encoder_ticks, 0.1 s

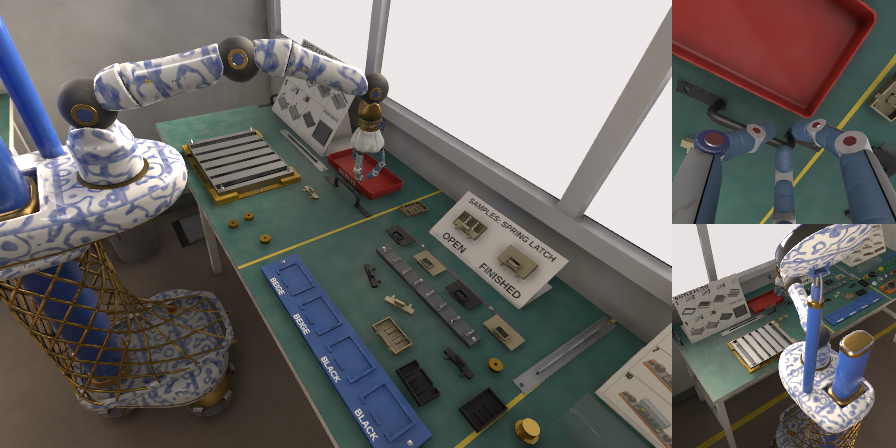R joints 14 70 -20 40 19 72 65, 668 -222 77, 1 -1 -100, -3 -100 1, 19, tips 0 -18 146, 15 9 147, -15 9 146. Torso joints 592. Base. Camera 80 -935 677, 44 62 -66, 84 -53 6
2203,2840,1822,2501,2269,2870,2785,19,0,-18,146,15,9,147,-15,9,146,592,0,0,2048

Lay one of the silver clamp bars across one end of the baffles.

2203,2841,1822,2499,2270,2870,2786,19,0,-18,146,15,9,147,-15,9,147,592,2,-11,2048
